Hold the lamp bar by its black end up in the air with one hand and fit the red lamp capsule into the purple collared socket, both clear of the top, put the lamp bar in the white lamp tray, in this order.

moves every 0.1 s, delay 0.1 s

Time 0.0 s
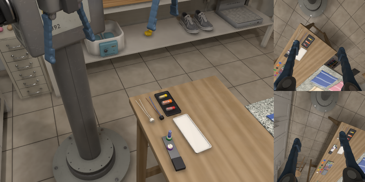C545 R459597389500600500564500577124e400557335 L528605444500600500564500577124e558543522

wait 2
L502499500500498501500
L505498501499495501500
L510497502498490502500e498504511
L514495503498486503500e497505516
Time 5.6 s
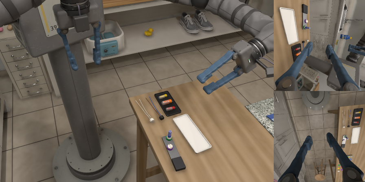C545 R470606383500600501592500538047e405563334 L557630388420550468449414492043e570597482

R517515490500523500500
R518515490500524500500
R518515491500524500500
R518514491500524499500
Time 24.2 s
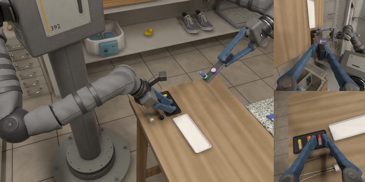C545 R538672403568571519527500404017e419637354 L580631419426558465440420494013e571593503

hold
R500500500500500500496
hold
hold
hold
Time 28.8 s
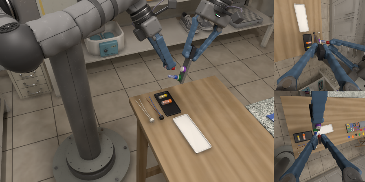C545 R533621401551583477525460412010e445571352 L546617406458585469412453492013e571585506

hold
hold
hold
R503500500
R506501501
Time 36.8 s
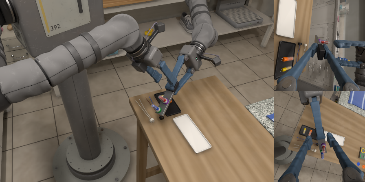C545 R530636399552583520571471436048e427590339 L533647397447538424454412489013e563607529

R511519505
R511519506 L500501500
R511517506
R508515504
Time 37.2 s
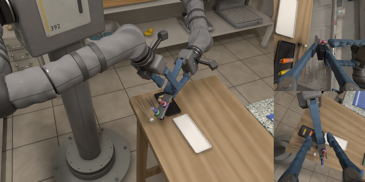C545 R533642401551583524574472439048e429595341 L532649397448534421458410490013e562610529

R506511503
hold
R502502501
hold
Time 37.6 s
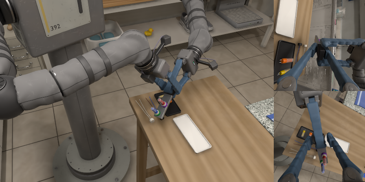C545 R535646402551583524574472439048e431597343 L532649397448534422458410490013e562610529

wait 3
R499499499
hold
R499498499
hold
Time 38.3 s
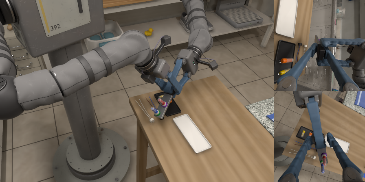C545 R535646402551583524574472439048e431597342 L532649397448534422458410490013e562610529

hold
hold
R500500500500500500460
R500500500500500500460
R500500500500500500460
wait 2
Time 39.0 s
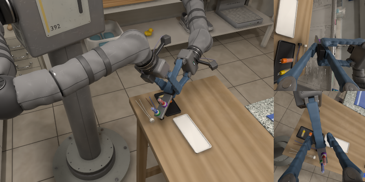C545 R535646401551583524574472439048e431597342 L532649397448534422458410490013e562610529

R500500500500500500460
R500500500500500500490
R500500500500500500490
R500500500500500500490
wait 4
L500500500500500500531
hold
hold
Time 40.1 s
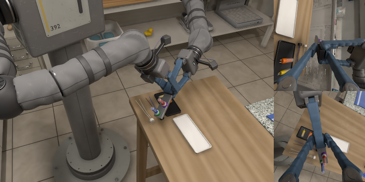C545 R535646402551583524574472439031e431597342 L532649397448534422457410490013e562610529

hold
hold
hold
hold
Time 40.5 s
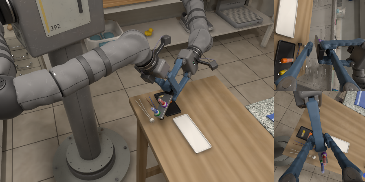C545 R535646401551583524574472439031e431597342 L532649397448534422458410490044e562610529

hold
L503497505
L506493511
L512486521
L516481530
R500500499499499501500 L523478537
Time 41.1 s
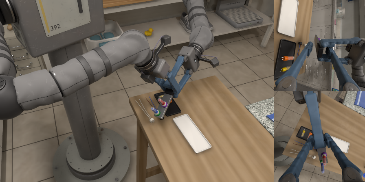C545 R535646401551583524574472439031e431597342 L534647400448534421457410490044e562607532

R501501499498497501500 L527477541
R503503497496494502500 L533478543
R505506495494490504500 L537478544
R507508492492485506500 L538480542
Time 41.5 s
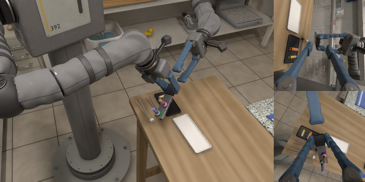C545 R536647401549584524577471443031e433595343 L545638415448534421457410489044e558593545

R508510491491482507500 L535482538
R509510490490481507500 L526487528
R508511491490481507500 L517491518
R509510490489481507500 L508496509
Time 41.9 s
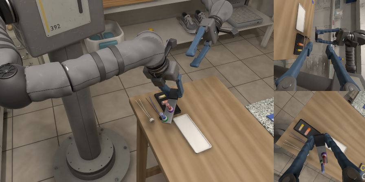C545 R538650398538589524588473461031e438591346 L556633426448534421457410489044e555586549

R509511490489481507500
R509510490489481507500
R509511490490480507500
R509510489490480507500
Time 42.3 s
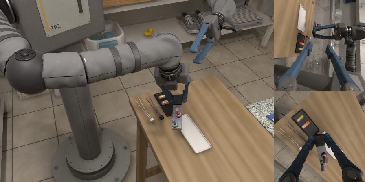C545 R542654394523595519597479489031e449585355 L558632429448534422458410490044e555585550

R510510489489480507500
R509510489489481507500
R509510489489481506500
R509510489489481506500
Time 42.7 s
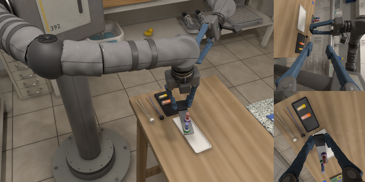C545 R544657391512598513598486511031e456583362 L558632428448534422458410490044e555585550

R509511490490482506500
R508515492491485506500
R506520494493488504500
R504522496
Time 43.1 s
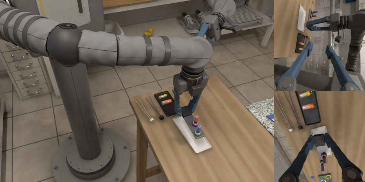C545 R547661387502600504594497533031e464582374 L558632428448534422458410490044e555585550

R502519498498496501500
R500512499499499500500
R500505500
hold
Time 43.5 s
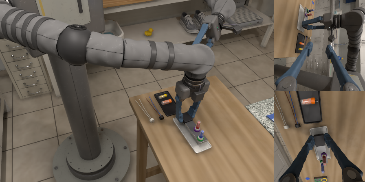C545 R548668386500600500592500539031e467586378 L558632428448534422458410490044e555585550

hold
R500504501
R500508501
R500512501501500500500
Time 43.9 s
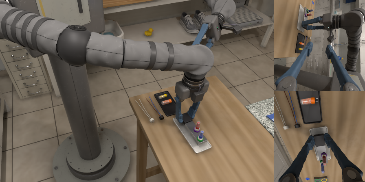C545 R548668386500600500592500539031e467587378 L558632428448534422458410490044e555585550

R500514501
R499512501
R500509500
R500505500
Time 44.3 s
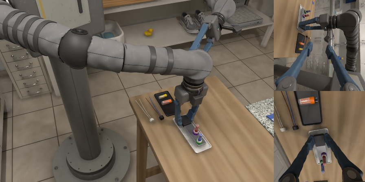C545 R548673387500600501592500539031e467590378 L558632428448534422458410490044e555585550

hold
hold
R500502500500500500510
R500502500500500500508
hold
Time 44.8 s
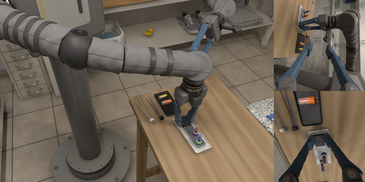C545 R548674387500600501592500539031e467590379 L558632428448534422458410490044e555585550

hold
hold
hold
hold
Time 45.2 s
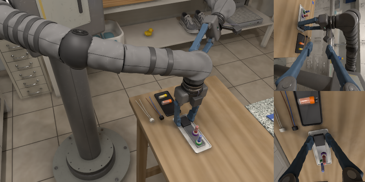C545 R548673387500600501592500539039e467590379 L558632428448534422458410490044e555585550

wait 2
R500498500
R500491500
R500479500
R499467501
R496459504
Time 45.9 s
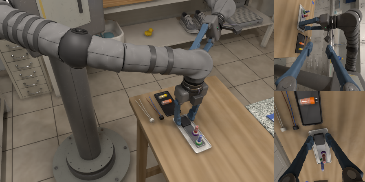C545 R548671387500600501592500539039e467588378 L558632428448534422458410490044e555585550

R492455509
R487455515
R485458518e491472488
R486467517e492479491
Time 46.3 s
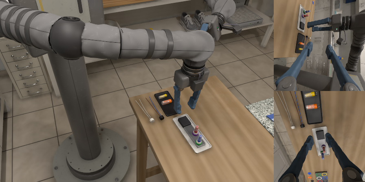C545 R546656389500600501592499539039e464578374 L558632428448534422458410490044e555585550

R489476513
R493487507
hold
hold
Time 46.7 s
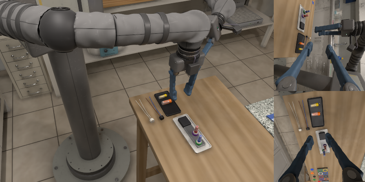C545 R542646394500600501592499539039e462571372 L558632428448534422458410490044e555585550

hold
hold
hold
hold
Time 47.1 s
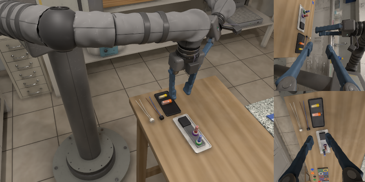C545 R542646395500600501592500539039e462571372 L558632428448534422458410490044e555585550

hold
hold
hold
hold
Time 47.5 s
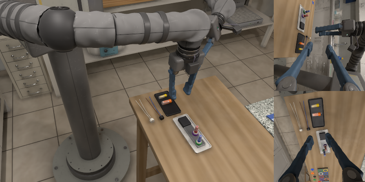C545 R542646395500600501592500539039e462571372 L558632428448534422458410490044e555585550

hold
hold
hold
hold
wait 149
done
